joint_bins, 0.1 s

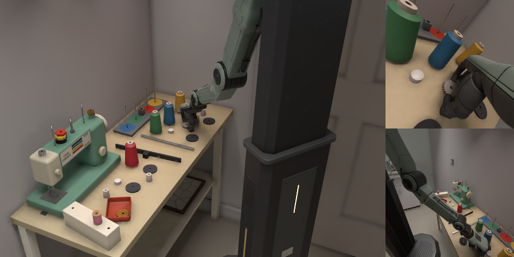R joints 8 18 39 -4 -16 4, 633 -67 -2, 5 -2 -100, 99 -16 6, 22, tips 22 28 128, 22 85 130, 8 52 78, -14 51 72. Torso joints 841. Base. Camera -918 764 1102, 74 -41 -54, -48 -88 0

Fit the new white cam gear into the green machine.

128 128 129 128 127 128 15 128 128 128 128 128 128 128 129 127 128 128 128 128 128 128 128
